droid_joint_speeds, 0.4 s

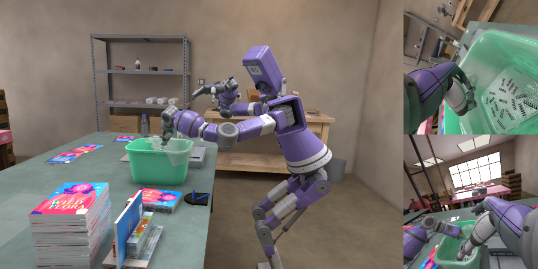R joints 106 35 -39 134 -131 88 -79, 482 -3 430, 31 73 -61, 95 -19 25, 96, tips 15 -12 123, 21 106 124, 4 106 125, -13 107 122. L joints 102 33 -50 64 91 -75 -80, 675 164 190, 42 -2 -91, 4 100 0, 1, tips 18 -34 106, 19 -57 108, 7 -44 66, -10 -42 59. Torso joints 368. Camera 356 1422 548, 9 -97 -22, -100 -10 2

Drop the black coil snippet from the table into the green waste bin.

[0.00, 0.00, 0.00, 0.00, 0.00, 0.00, 0.00, 0.00, 0.000, 0.000, 0.000, 0.000, 0.000, 0.000, 0.000, 0.000, 0.000, 0.000, 0.000, 0.000, 0.00, 0.00, 0.00, 0.00, 0.00, 0.00, 0.00, 0.93, 0.000, 0.013, 0.000, -0.001, -0.013, 0.001, 0.000, -0.002, -0.002, 0.000, 0.000, 0.000, 0.000]
